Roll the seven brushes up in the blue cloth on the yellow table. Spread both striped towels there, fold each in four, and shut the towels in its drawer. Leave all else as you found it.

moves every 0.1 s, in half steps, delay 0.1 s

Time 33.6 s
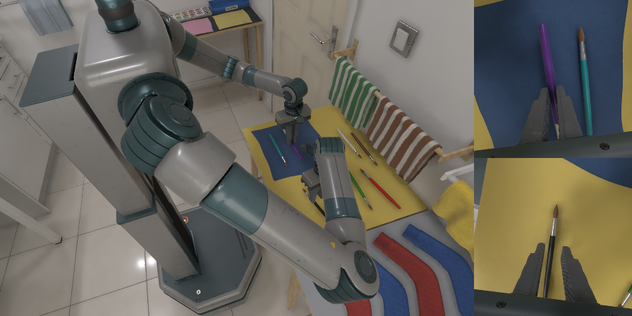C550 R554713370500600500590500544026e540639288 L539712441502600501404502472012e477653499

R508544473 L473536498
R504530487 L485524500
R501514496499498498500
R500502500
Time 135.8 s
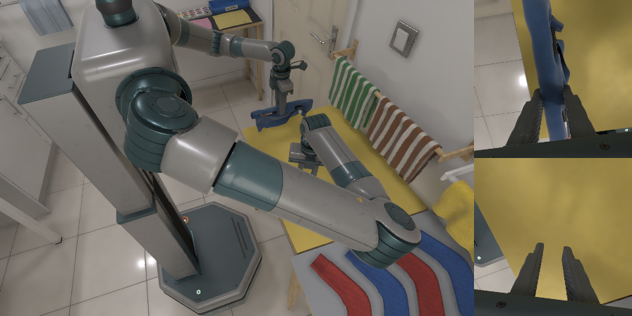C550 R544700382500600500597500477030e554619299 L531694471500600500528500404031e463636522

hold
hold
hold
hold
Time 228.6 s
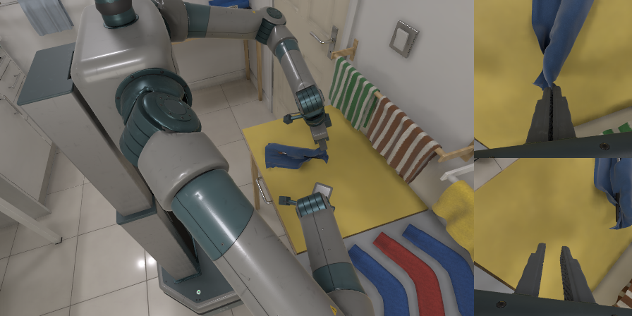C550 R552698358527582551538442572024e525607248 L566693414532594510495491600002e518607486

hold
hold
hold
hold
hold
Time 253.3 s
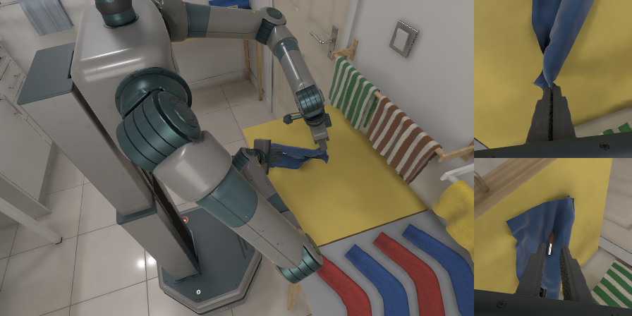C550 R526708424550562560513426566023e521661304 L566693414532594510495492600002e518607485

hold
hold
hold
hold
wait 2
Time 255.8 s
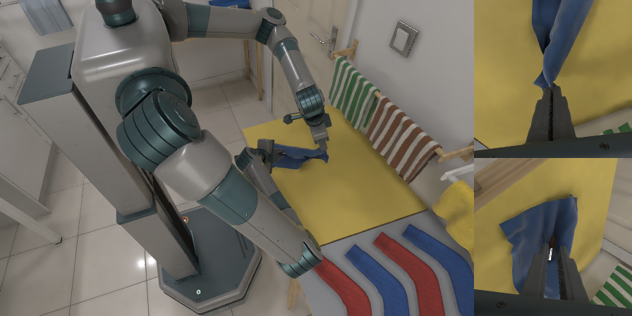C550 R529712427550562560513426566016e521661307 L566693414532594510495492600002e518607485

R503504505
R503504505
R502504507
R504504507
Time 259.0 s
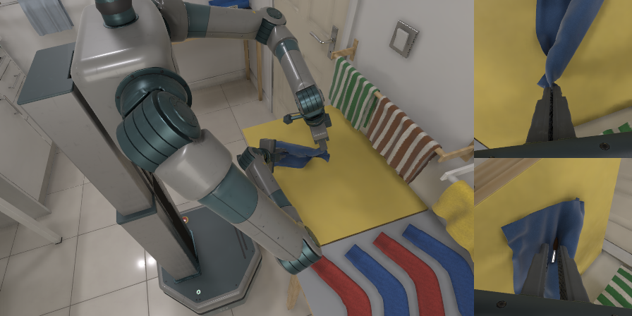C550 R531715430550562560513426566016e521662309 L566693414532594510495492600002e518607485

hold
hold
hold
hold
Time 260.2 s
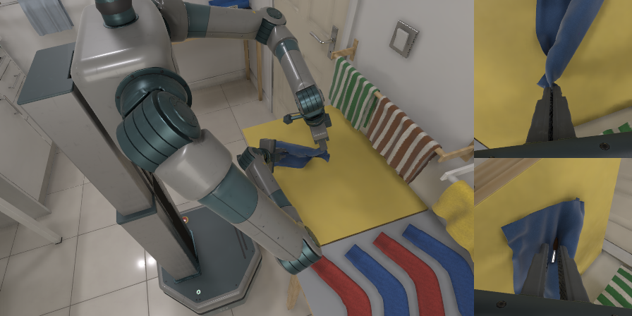C550 R531715430550562560513426566016e521662309 L566693414532594510495492600002e518607485

hold
hold
hold
hold
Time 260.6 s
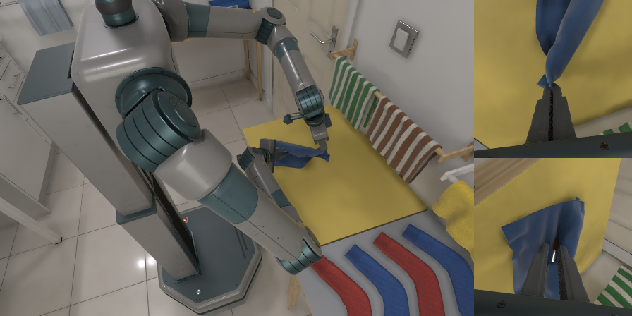C550 R531715430550562560513426566016e521662309 L566693414532594510495492600002e518607485

hold
hold
hold
hold
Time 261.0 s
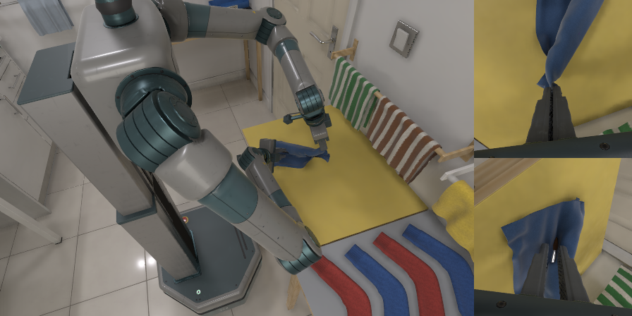C550 R531715430550562560513426566016e521662309 L566693414532594510495492600002e518607485

hold
hold
hold
hold
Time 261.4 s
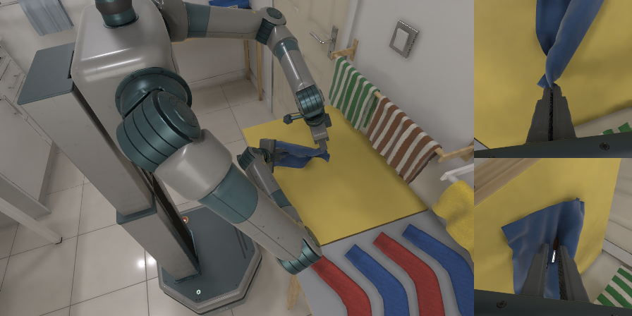C550 R531715430550562560513426566016e521662309 L566693414532594510495492600002e518607485

hold
hold
hold
hold
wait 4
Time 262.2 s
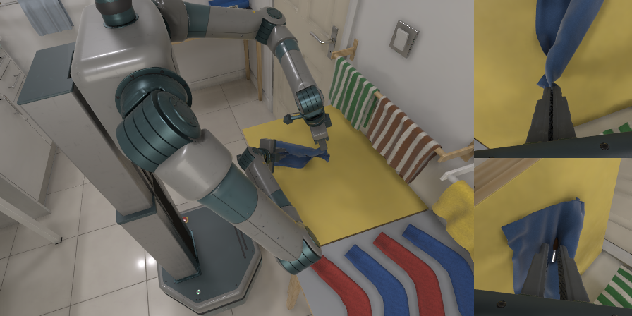C550 R531715430550562560513426566016e521662309 L566693414532594510495492600002e518607485

hold
hold
hold
hold
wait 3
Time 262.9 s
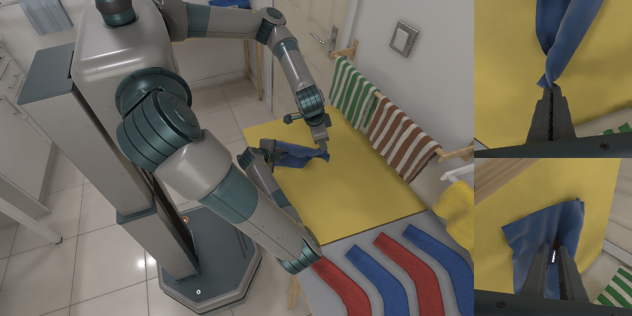C550 R531715430550562560513426566016e521662309 L566693414532594510495492600002e518607485

hold
hold
hold
hold
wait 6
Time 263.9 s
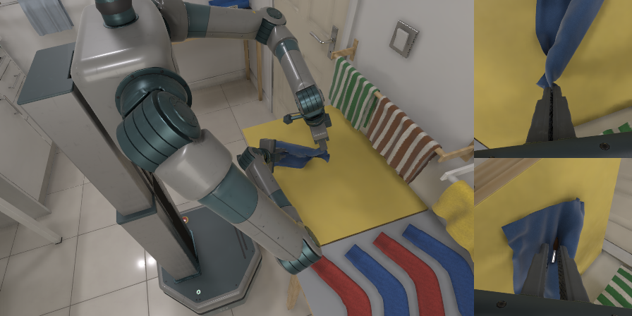C550 R531715430550562560513426566016e521662309 L566693414532594510495492600002e518607485

hold
hold
hold
hold
hold
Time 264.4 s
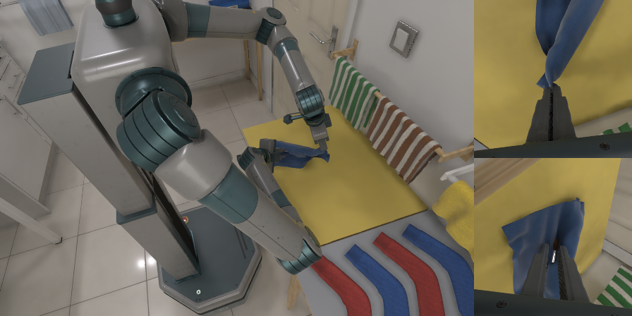C550 R531715430550562560513426566016e521662309 L566693414532594510495492600002e518607485

hold
hold
hold
hold
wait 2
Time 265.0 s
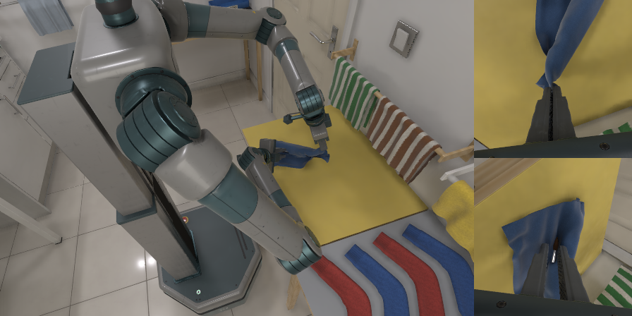C550 R531715430550562560513426566016e521662309 L566693414532594510495492600002e518607485

hold
hold
hold
hold
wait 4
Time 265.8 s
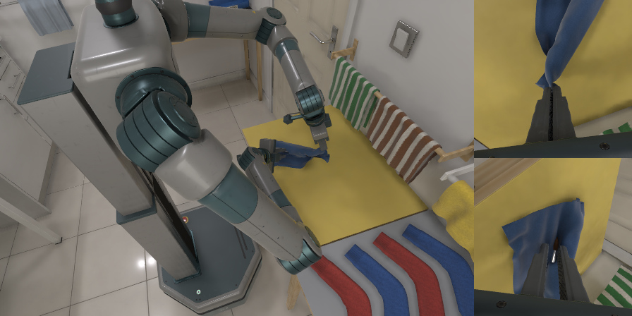C550 R531715430550562560513426566016e521662309 L566693414532594510495492600002e518607485

hold
hold
hold
hold
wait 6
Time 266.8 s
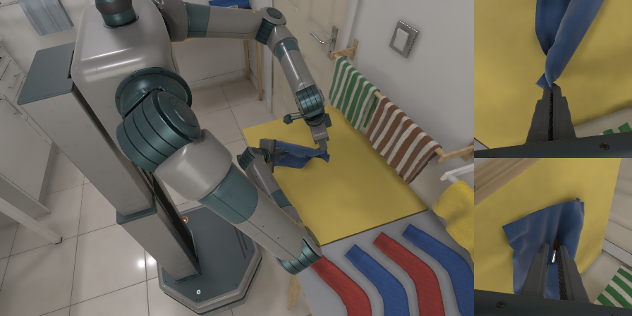C550 R531715430550562560513426566016e521662309 L566693414532594510495492600002e518607485

hold
hold
hold
hold
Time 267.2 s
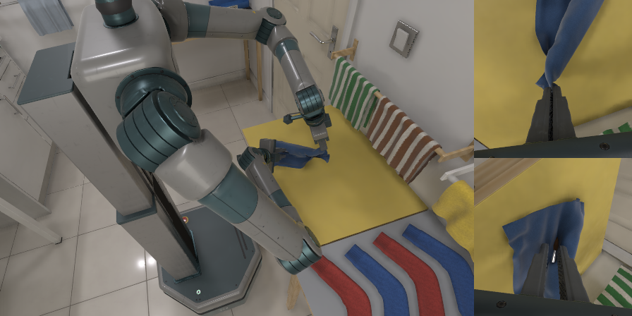C550 R531715430550562560513426566016e521662309 L566693414532594510495492600002e518607485

R491488487502500499504
R485474475504500499500e500492473
R484462456507500498500e500486450
R490454443509502497500e501480434
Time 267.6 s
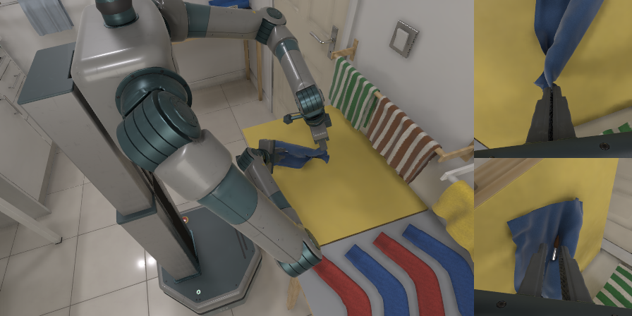C550 R530713428550561561513425565020e521662308 L566693414532594509495492600002e518607485

R506450431511502497500
R524446421513500498500
R544448417516500496500
R561452416516500496503
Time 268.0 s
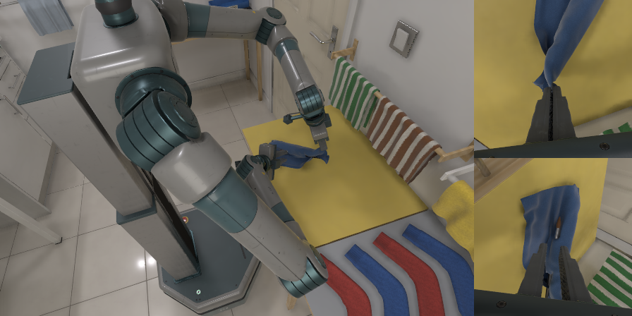C550 R531705417551557564513421560020e522658296 L566693414532594510495492600002e518607485

R575460418516500496500
R586466423516500496500
R593474434516500494500
R595480447514500494500e509444436
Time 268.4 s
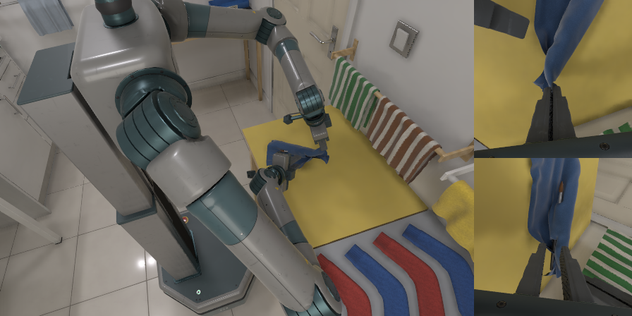C550 R543699405552551569511416553023e523648279 L566693414532594510495491600002e518607485

R594490464514500496500
R587498480511500497503
R573508499509500497500
R557512513507500498500
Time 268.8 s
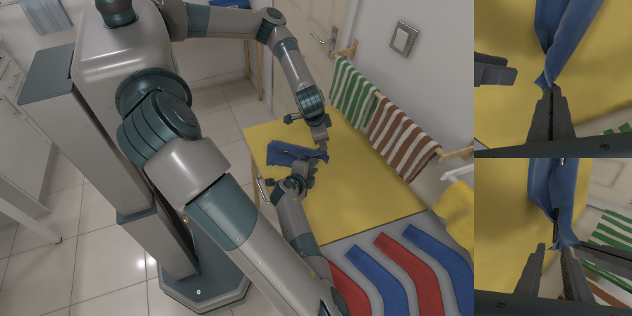C550 R558698399553544572509412547026e524641271 L566693414532594510495491600002e518607485

R537510515505500497500
hold
hold
hold
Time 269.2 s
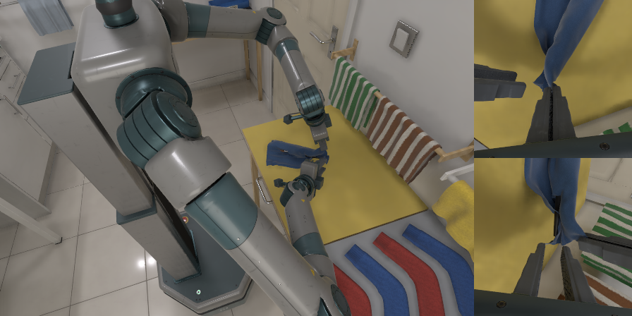C550 R564700401553542574508411545026e524641272 L566693414532594510495491600002e518607486

R498498501
hold
hold
hold
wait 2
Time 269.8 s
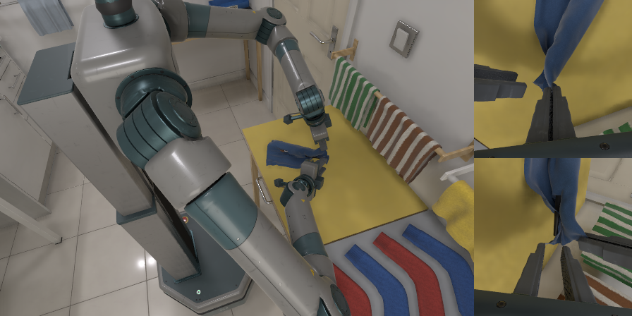C550 R564700401553542573508411545026e524642272 L566693414532594510495491600002e518607485

hold
hold
hold
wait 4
R495494496501504504504
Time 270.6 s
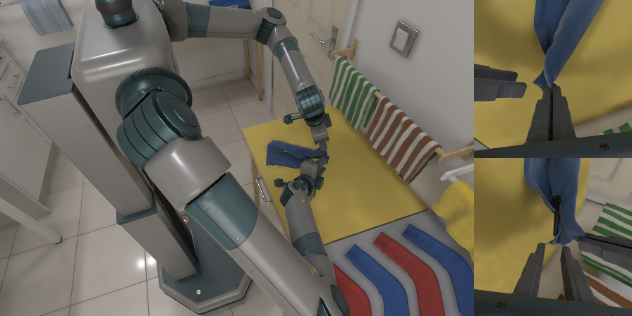C550 R564700401553542573508411545026e524642272 L566693414532594510495491600002e518607485

R490492491500508508500
R486488483498512512500
R481488480496516513500
R478488475495518515500 L502508499499502502500
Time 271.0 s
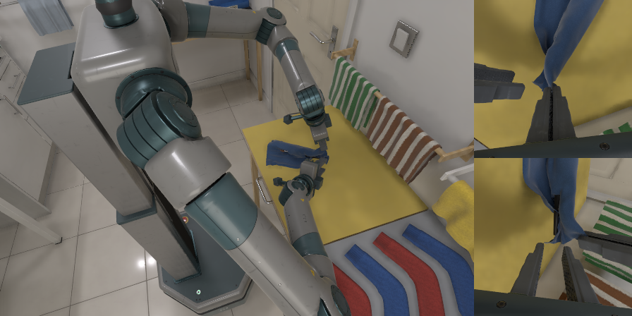C550 R563699400554544572513411544030e524641272 L566693414532594510495491600002e518607485

R477488472497520518500 L506520495498502506500
R477490466496522522505 L511534493497502510500
R476490461495524524503 L511546491496500513500
R475492459495526524500 L511554491495500515500
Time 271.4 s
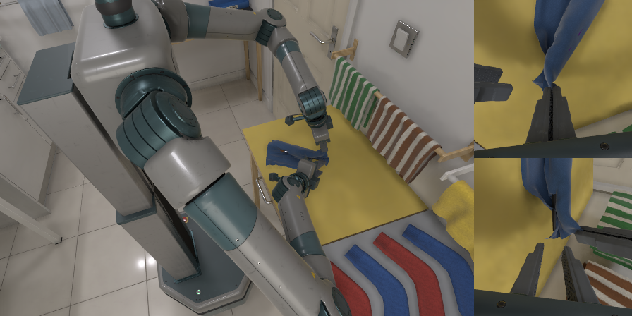C550 R560697395557550565525414544035e524640270 L567696413530595509496492600002e519608484

R473494458494526525500 L509562492495500517500
R472496456494528525500 L506562493495500517500
R472498456494528525504e505492497 L506560493495500517500
R474500455494528525500e505492497 L504552493495500515500
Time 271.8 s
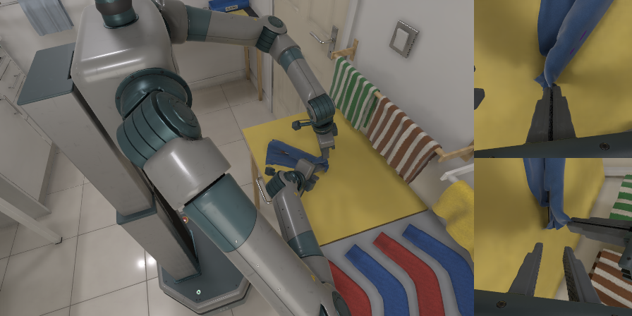C550 R557697389558560556543420542033e524639269 L569705412521597507497494600002e519613480

R474502455494528525504 L504542495497500511524
R476502455494526525500 L503526497
R478504456492526525500 L501514498497500503500
R477502460493524523500
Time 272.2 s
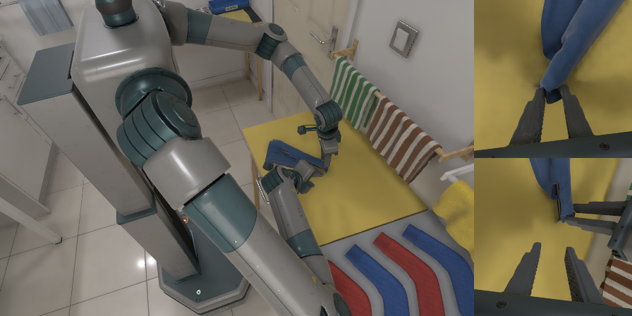C550 R553697381556569545559428536038e524638268 L570713411514599505497496600026e519616476

R478502462494524521503
R479500466496522520500
R483500468497520518500 L498498501
R483500472497516516500
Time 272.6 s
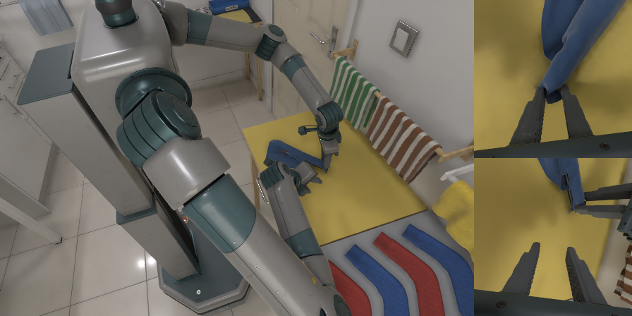C550 R550698375553577536572437530041e524638267 L570713411513599504497497600026e518617476

R486498477496514513500
hold
R493498494
R496498499499502502500
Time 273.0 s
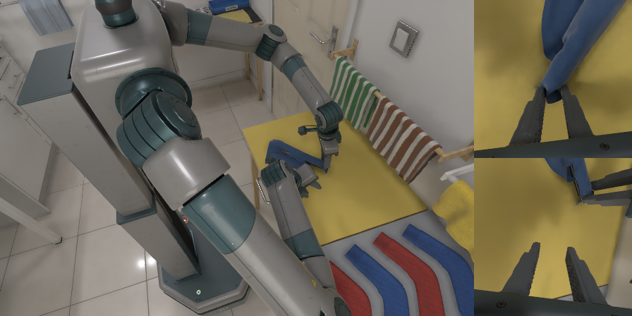C550 R548698371549581531579443525041e524637267 L570713411513599504497497600026e518617476

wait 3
R498498501
hold
L498496501
R497498503499502502500 L498490501
R496498507499504504500 L498482501
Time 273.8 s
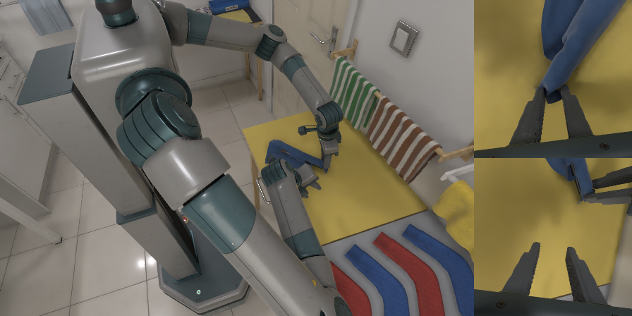C550 R548698371549582530579444524041e524637267 L570713411513599504497497600026e518617476

R495498509499506504500 L497474503
R495498511498506506500 L494470505
R495498511498506506500 L491466508
R495498511498506506500 L489464509
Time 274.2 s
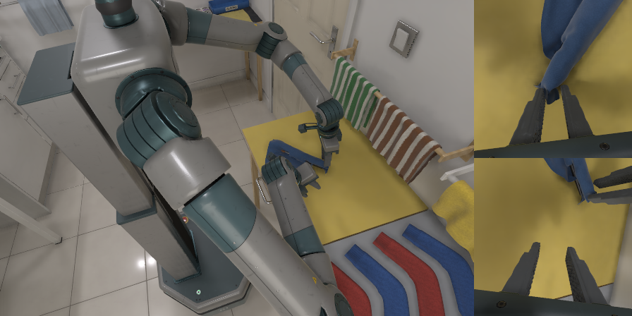C550 R547698372548583528581446522041e524638269 L570710411514599504497497600026e519615477

R492498512498508508500 L488464513500496500500
R494498513498508508500 L485462516500490500500
R493498515498510508500 L482464520500480500500
R493498515498510508500 L479464523498474501500
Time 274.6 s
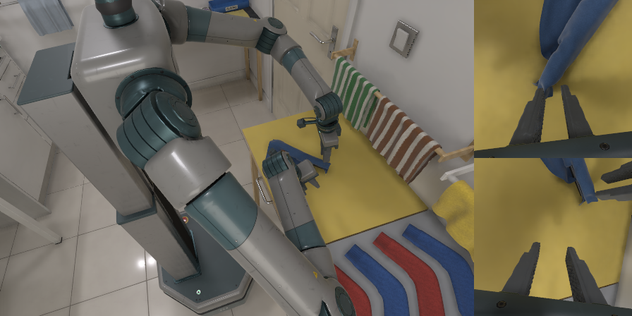C550 R547698373545585526584450519041e526640273 L568704413514599504494497600026e518612482

R491498516497510510500 L475464526498468501500
R491498516497510510500 L472466531498464501503
R492498519499510510500 L469468533498462501500
R490498518499510510500 L466470536498462501495
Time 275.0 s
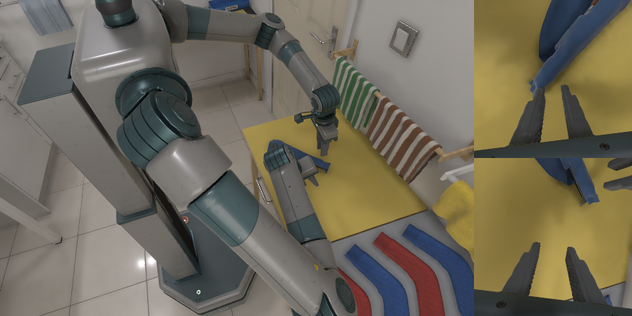C550 R546698376542588522588454515041e528642278 L565699417512599505477498597029e516611487

R490498518497512511500 L465472540498460501500
R490496518497512511500 L462476543496458501500
R492496519497512511500 L460478544496458501505
R492498520497512511500 L459480546496456501500
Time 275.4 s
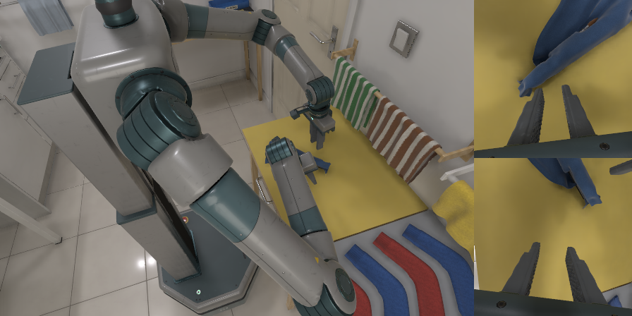C550 R545698378539590519591459511041e529644282 L560695422511599506460499591029e514610492

R492498520497514511500 L457482546498456501500
R490498520498514512500 L456484547498454501500
R492498519498514512500 L456486547498454501500
R490498520498512512500 L456488549497454503500
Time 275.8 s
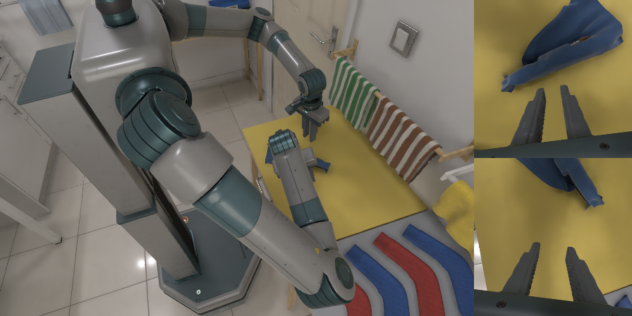C550 R544697381534593515594465505041e531646288 L554693429509599506439501579024e509611499

R490498520496512513500 L455490551497454503500
R490498520496514513500 L455490551496454501503
R492498520496514513500 L453492551496454501500
R492498520497514511500 L453492551496454501495e458498548
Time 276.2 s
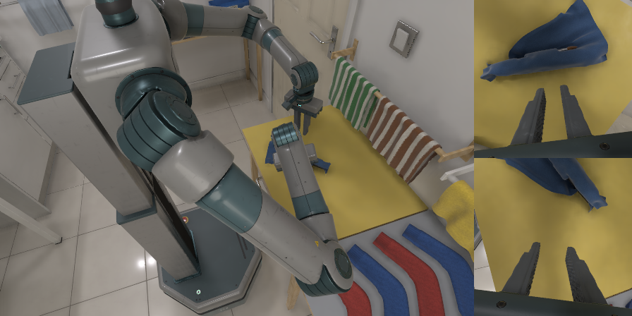C550 R543697384528595512596472499041e532648293 L547691437507600506421502562027e503612507

R492498520498514512500 L456492549498454501500e460500544
R490498520498512512500e510504534 L458494550498454501500
R490498518498512512500 L456496547498454501500
R492498519497512511500 L456496547497454503500
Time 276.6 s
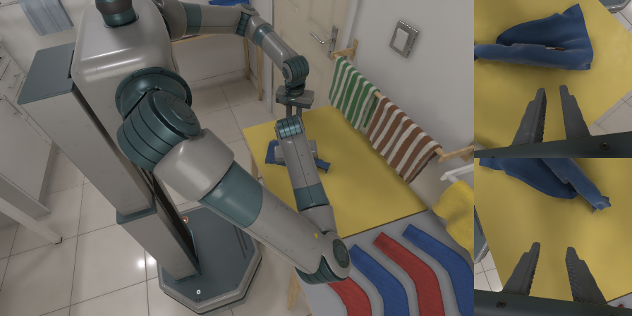C550 R541698387522597508597478492041e533650299 L541690444505600505409503540022e496612514

R492498519497514511500e513498533 L456496547497456503500
R492498519497512511500e518494530 L459496546496458501500
R491498516498512512500e521488527 L460498544496458501500
R491498516498512512500e522486525 L462500543498460501500
